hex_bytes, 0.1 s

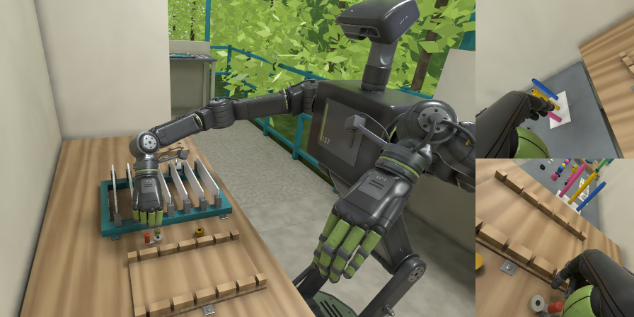R -187 540 670, 0 100 -1, 30 -1 -95, 21, tips 15 22 125, 15 72 125, 6 44 74, -10 40 66, -22 39 59. L 192 328 375, 0 100 0, 81 0 59, 96, tips 15 12 123, 21 -106 124, 4 -106 125, -13 -107 122, -28 -104 102. Base. Camera 1434, 3 43 90, 100 -7 0

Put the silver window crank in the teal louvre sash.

803802807800800800C80800800800800800800800800800800800800800800800800800800800800800000800800800800800800800800800800800800800800800800800800
